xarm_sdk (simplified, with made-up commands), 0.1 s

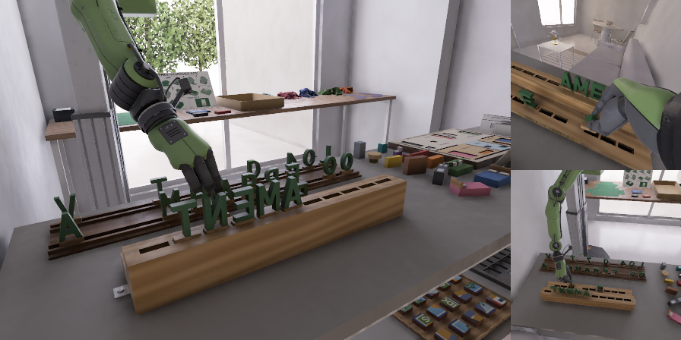R 144 -740 112, 35 7 -93, 22 -97 1, 3, tips 15 33 124, 16 57 125, 6 44 72, -10 40 64. Base. Camera 49 -1249 321, 30 90 -32, 94 -33 -3
arm.set_servo_cartesian([143.7, -740.3, 112.2, 179.4, -21.1, 13.2])
arm.set_gripper_position(23)
arm.move_thumb(14.8, 32.6, 124.3)
arm.move_index(16.0, 56.6, 125.4)
arm.move_middle(6.1, 43.7, 71.6)
arm.move_ring(-10.0, 40.2, 64.1)
base.move(0.0, 0.0, 0.0)

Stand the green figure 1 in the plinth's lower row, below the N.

arm.set_servo_cartesian([99.8, -752.2, 113.8, 179.8, -20.1, 10.5])
arm.set_gripper_position(5)
arm.move_thumb(15.0, 35.1, 123.7)
arm.move_index(16.0, 53.5, 124.5)
arm.move_middle(6.0, 43.6, 71.3)
arm.move_ring(-10.0, 40.2, 64.0)
